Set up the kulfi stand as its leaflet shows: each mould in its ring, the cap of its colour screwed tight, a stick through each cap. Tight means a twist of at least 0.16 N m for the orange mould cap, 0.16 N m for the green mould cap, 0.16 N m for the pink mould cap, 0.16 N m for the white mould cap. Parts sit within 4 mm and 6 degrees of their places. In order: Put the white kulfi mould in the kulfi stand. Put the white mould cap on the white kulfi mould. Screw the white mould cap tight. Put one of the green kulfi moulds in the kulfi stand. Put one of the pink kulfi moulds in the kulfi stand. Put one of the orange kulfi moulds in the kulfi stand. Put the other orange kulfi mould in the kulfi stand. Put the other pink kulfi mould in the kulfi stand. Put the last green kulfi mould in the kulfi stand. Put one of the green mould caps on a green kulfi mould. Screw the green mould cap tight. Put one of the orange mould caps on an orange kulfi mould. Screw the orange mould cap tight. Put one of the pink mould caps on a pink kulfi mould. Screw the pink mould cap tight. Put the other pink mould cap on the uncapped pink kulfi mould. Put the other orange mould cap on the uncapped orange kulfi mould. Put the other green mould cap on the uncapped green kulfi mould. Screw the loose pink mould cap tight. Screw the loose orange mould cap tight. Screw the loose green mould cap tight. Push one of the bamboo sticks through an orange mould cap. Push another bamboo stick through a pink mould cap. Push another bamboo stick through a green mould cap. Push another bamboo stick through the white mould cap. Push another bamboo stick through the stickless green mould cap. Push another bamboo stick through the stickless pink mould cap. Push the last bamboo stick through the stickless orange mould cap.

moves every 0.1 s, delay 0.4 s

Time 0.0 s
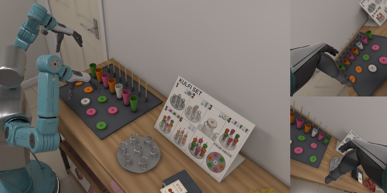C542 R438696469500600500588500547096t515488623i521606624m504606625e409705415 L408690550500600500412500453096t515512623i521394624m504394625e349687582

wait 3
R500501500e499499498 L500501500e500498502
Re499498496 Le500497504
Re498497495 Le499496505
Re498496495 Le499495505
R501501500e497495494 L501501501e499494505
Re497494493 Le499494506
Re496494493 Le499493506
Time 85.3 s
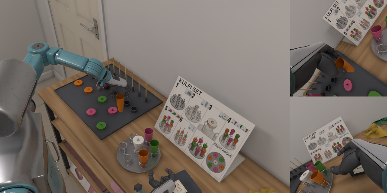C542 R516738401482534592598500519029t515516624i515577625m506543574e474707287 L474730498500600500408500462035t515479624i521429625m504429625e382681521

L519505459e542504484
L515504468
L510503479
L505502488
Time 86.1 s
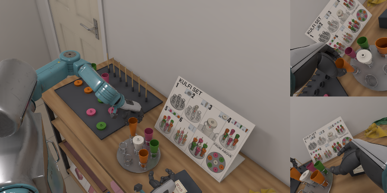C542 R516738401482534592598500519029t515516624i515577625m506543574e474707287 L489735465500600500408500461035t515479624i521429625m504429625e418687511

L500505500500500499500
L500510500
L500514500
L501516500
L500517499501500499500
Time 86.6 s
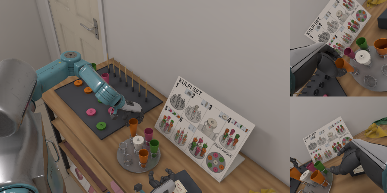C542 R516738401482534592598500519029t515516624i515577625m506543574e474707287 L489735464500600500408500461035t515479624i521429625m504429625e419687511

L500515500
L500510500500500500500
L500505500
hold
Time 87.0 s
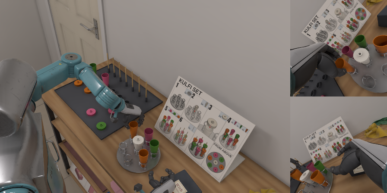C542 R516738401482534592598500519029t515516624i515577625m506543574e474707287 L490741464501600500408501461035t515479624i521429625m504429625e418690511

hold
hold
hold
hold
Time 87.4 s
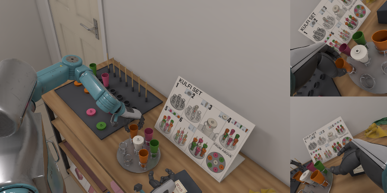C542 R516738401482534592598500519029t515516624i515577625m506543574e474707287 L490745464501600501408501461035t515479624i521429625m504429625e418692510

hold
L500499500
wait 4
L500501500
L500502500t500487497
L500503500
L500504500
L500505500
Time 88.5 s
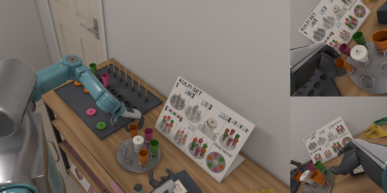C542 R516738401482534592598500519029t515516624i515577625m506543574e474707287 L490745464501600501408501461035t515479624i521429625m504429625e418692510

L500504500
L500503501
hold
hold
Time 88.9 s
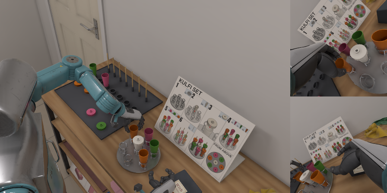C542 R516738401482534592598500519029t515516624i515577625m506543574e474707287 L490746464501600501408501461035t514479624i521429625m504429625e418693510

L500500500
hold
Lt501491499i500507499m501503499
Lt500497500i500502500m500501500
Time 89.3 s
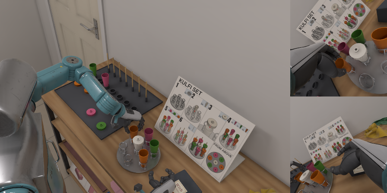C542 R516738401482534592598500519029t515516624i515577625m506543574e474707287 L490747464501600501408501461035t514479624i521429625m504429625e418693510

Lt500501500i500499500m500499500
Lt500501500i500498500m500498500
Lt500501500i500498500m500498500
Lt500502500i500498500m500497500
Lt500505500i500495500m500494500
Lt501504500m500495500
Li500496500
hold
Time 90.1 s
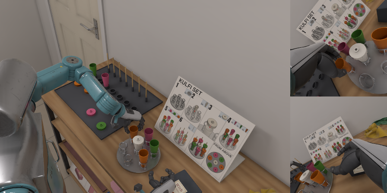C542 R516738401482534592598500519029t515516624i515577625m506543574e474707287 L490747464501600501408501461039t514481624i521427625m504427625e418693510

L500499500
L500495500
L500489500
L499480501e499489503
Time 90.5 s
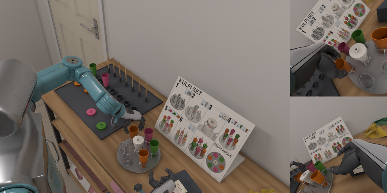C542 R516738401482534592598500519029t515516624i515577625m506543574e474707287 L490748464501600501408501461048t515485624i521422625m504421625e418693510

L498474505e497484504
L494473514
L490478523t500502500i500498500m500498500
L485488534t500503500i500497500m500497500
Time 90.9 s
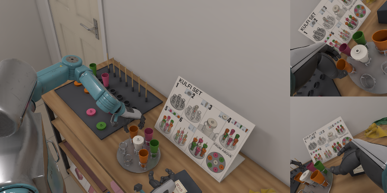C542 R516738401482534592598500519029t515516624i515577625m506543574e474707287 L490744464501600501408501461048t515485624i521422625m504421625e418692510

L482497544t500503500i500497500
L480502549
L479503550500501500500
L479504551
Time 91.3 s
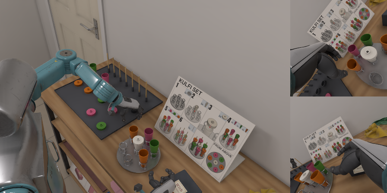C542 R516738401482534592598500519029t515516624i515577625m506543574e474707287 L486734472501600501408502461050t515486624i521421625m504420625e413686514

L479505551
L479504552500500501500
L479504551
L479504551
